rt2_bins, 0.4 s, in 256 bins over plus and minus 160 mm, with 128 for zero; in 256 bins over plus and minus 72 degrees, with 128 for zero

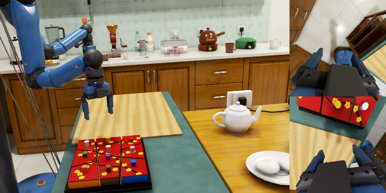R 230 -474 117, 0 0 -100, -100 5 0, 94. L 555 298 167, 0 0 -100, 0 -100 0, 94. Base. Camera -232 -1492 531, 53 79 -31, 82 -57 -5

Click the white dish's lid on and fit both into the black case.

1 128 128 128 128 128 128 1 128 128 128 128 128 128 0 128 128 128
